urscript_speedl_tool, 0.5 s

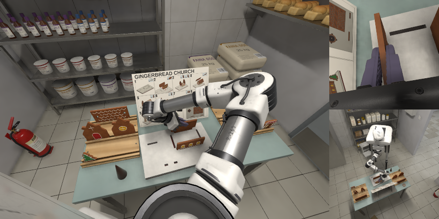R 105 555 420, 74 65 19, 25 0 -97, 8. Base. Head 19 47. Camera 637, 0 73 68, 100 0 0

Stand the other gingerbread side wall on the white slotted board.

speedl(in_tool([-0.018, 0.000, 0.015, 0.00, 0.00, 0.00]), a=5)
rq_move(235)
set_base([0.000, 0.000, 0.000])
set_head([0.00, 0.00])
